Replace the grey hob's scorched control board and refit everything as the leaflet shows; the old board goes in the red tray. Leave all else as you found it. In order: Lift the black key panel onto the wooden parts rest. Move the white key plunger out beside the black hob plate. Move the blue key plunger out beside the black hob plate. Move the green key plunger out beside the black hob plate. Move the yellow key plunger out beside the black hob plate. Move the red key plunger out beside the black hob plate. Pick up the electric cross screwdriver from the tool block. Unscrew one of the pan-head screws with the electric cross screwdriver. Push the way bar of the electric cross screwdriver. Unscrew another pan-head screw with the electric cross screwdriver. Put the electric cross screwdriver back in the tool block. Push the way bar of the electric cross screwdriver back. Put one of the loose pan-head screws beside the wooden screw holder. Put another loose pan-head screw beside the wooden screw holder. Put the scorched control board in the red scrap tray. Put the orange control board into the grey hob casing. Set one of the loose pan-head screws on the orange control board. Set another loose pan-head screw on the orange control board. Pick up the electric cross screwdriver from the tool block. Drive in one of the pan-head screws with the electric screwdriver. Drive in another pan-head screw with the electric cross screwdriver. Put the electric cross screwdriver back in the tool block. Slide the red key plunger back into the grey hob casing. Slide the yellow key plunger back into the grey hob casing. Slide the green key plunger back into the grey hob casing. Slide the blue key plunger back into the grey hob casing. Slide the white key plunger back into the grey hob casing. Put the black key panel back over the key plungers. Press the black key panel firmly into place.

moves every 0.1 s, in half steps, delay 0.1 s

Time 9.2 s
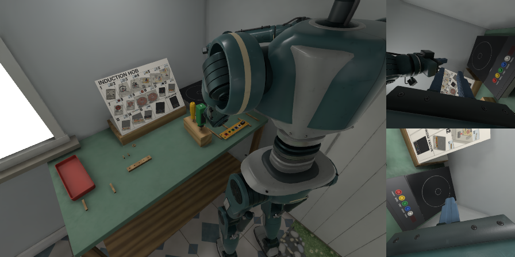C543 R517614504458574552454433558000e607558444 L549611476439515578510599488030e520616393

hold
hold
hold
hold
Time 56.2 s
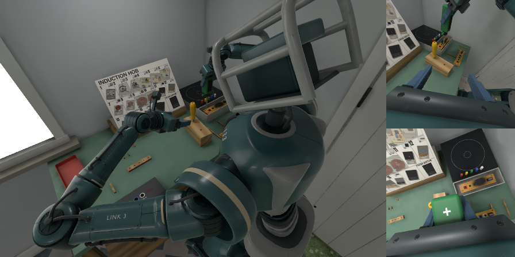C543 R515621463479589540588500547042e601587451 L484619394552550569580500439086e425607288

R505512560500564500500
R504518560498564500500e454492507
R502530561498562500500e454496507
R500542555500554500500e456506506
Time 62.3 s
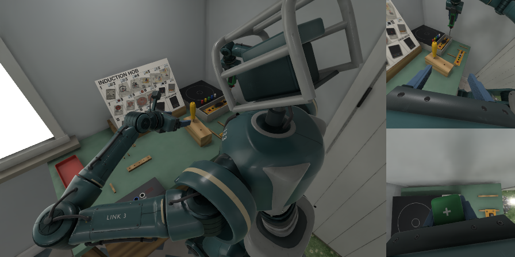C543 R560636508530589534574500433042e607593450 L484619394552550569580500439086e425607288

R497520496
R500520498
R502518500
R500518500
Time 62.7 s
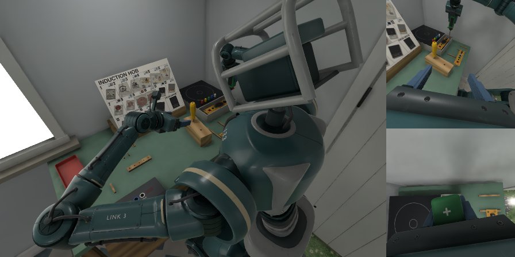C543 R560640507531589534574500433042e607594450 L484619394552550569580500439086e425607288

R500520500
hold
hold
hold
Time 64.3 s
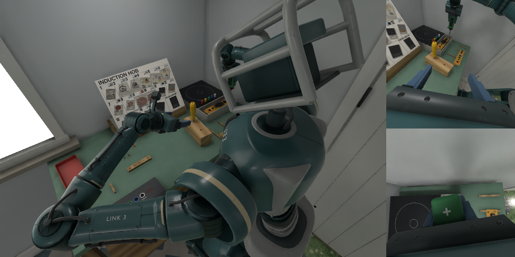C543 R559639507531588535574500433042e607594450 L484619393552550569580501439086e425607288

hold
hold
hold
hold
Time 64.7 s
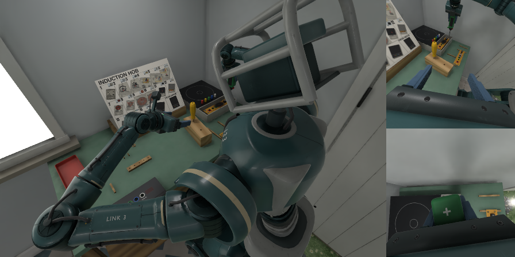C543 R559639507531588535574500433042e607594450 L484619393552550569580501439086e425607288

hold
hold
hold
hold
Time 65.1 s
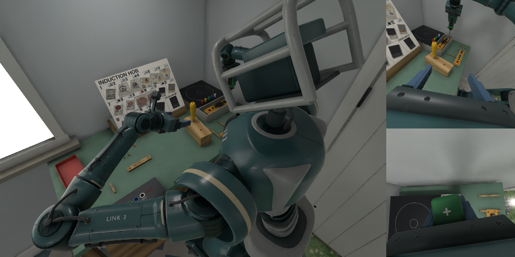C543 R559639507531588535574500433042e607594450 L484619393552550569580501439086e425607288

hold
hold
hold
hold
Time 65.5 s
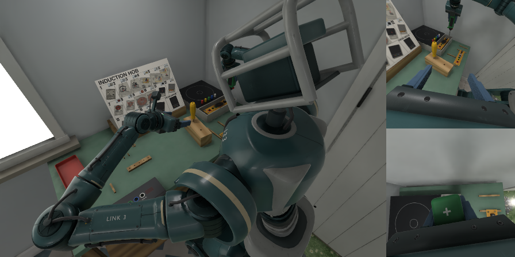C543 R559639507531588535574500433042e607594450 L484619393552550569580501439086e425607288

hold
hold
hold
hold
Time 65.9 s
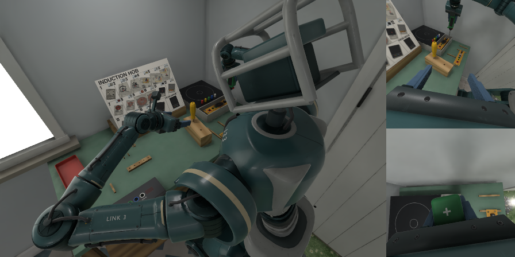C543 R559639507531588535574500433042e607594450 L484619393552550569580501439086e425607288

hold
hold
hold
hold
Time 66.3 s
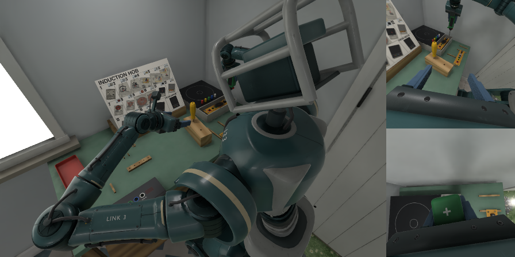C543 R559639507531588535574500433042e607594450 L484619393552550569580501439086e425607288

hold
hold
hold
hold
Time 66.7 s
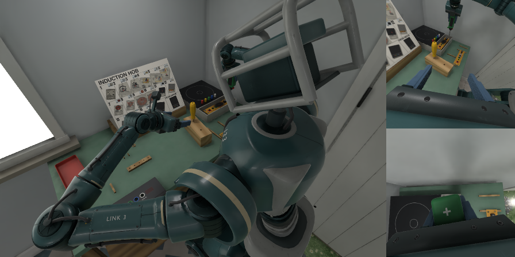C543 R559639507531588535574500433042e607594450 L484619393552550569580501439086e425607288

hold
hold
hold
hold
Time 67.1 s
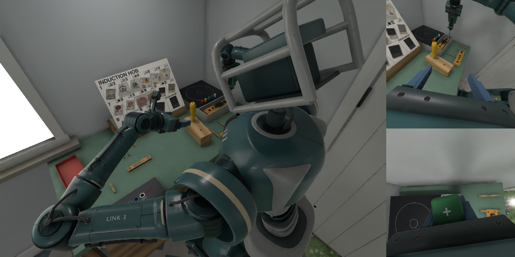C543 R559639507531588535574500433042e607594450 L484619393552550569580501439086e425607288

hold
hold
hold
hold
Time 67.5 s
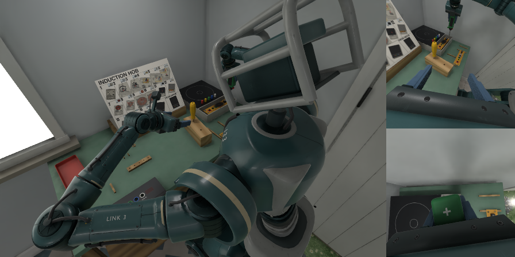C543 R559639507531588535574500433042e607594450 L484619393552550569580501439086e425607288

hold
hold
L499502504
hold
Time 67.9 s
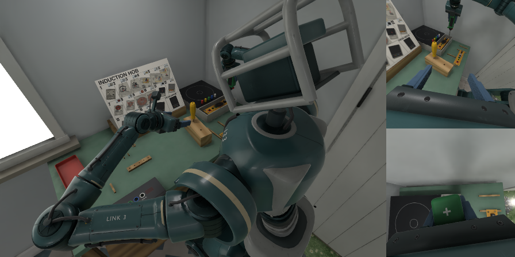C543 R559639507531588535574500433042e607594450 L484619393552550569580501439086e425607288

hold
hold
hold
hold
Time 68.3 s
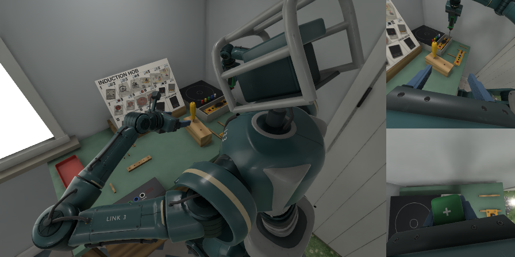C543 R559639507531588535574500433042e607594450 L483619393552550569580501439086e425607288

hold
hold
hold
hold
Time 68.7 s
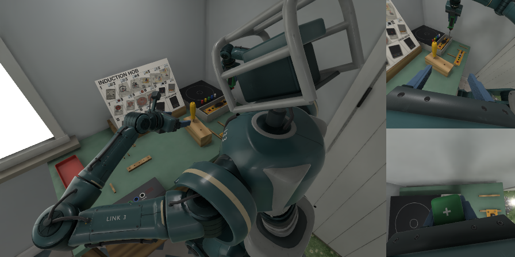C543 R559639507531588535574500433042e607594450 L483619393552550569580501439086e425607288

hold
hold
hold
hold
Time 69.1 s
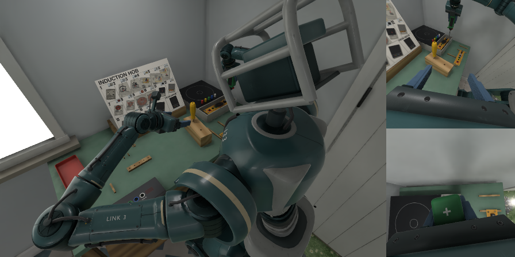C543 R559639507531588535574500433042e607594450 L483619393552550569580501439086e425607288

hold
hold
hold
hold
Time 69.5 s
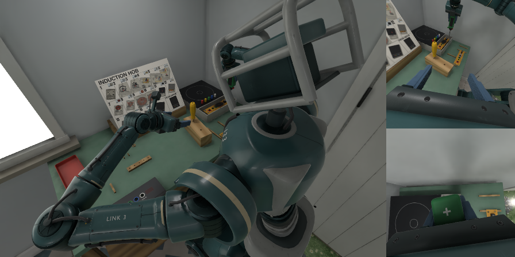C543 R559639507531588535574500433042e607594450 L483619393552550569580501439086e425607288

hold
hold
hold
hold
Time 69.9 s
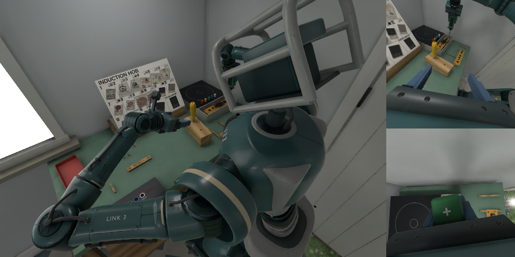C543 R559639507531588535574500433042e607594450 L483619393552550569580501439086e425607288

hold
hold
hold
hold
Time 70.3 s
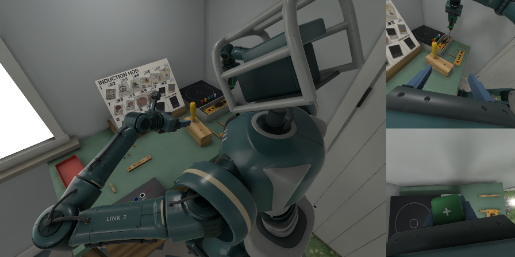C543 R559639507531588535574500433042e607594450 L483619393552550569580501439086e425607288

hold
hold
hold
hold
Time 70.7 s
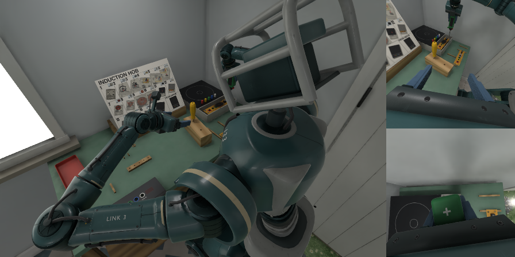C543 R559639507531588535574500433042e607594450 L483619393552550569580501439086e425607288

hold
hold
hold
hold
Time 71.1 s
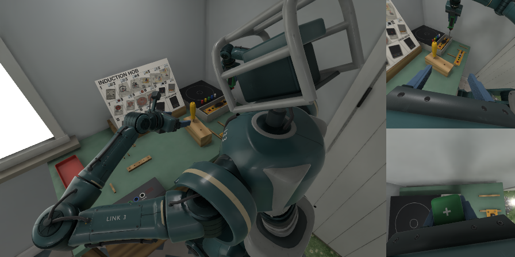C543 R559639507531588535574500433042e607594450 L483619393552550569580501439086e425607288

hold
hold
hold
hold
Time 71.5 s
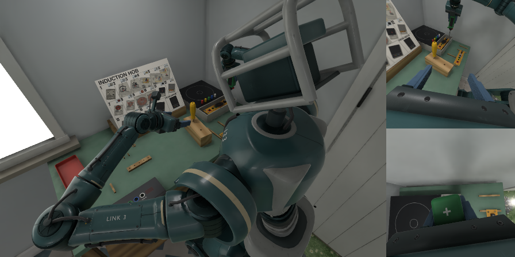C543 R559639507531588535574500433042e607594450 L483619393552550569580501439086e425607288

hold
hold
hold
hold
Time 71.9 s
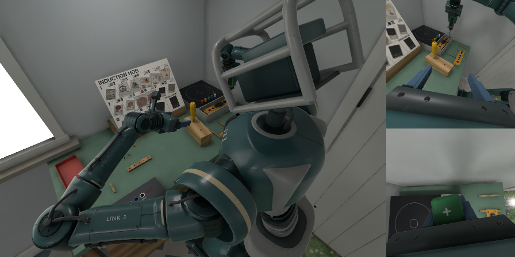C543 R559639507531588535574500433042e607594450 L483619393552550569580501439086e425607288

hold
hold
hold
R502506502
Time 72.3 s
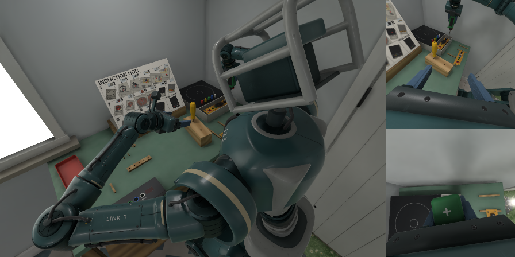C543 R559639507531588535574500433042e607594450 L483619393552550569580501439086e425607288

R500482500
R493446493498494500500
R478418480500488500500
R455440456500476500500e496478499
